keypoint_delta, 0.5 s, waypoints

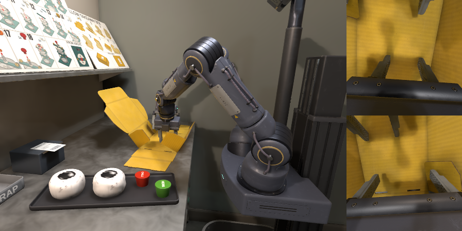R -35 322 1032, -6 97 -25, -97 0 23, 110. L -14 348 924, 5 96 27, 98 0 -19, 60. Base. Camera 365, 1 24 97, 100 -3 0

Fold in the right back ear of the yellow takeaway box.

R527493560459495492537496474 L499509500504499500496499501 B500500500
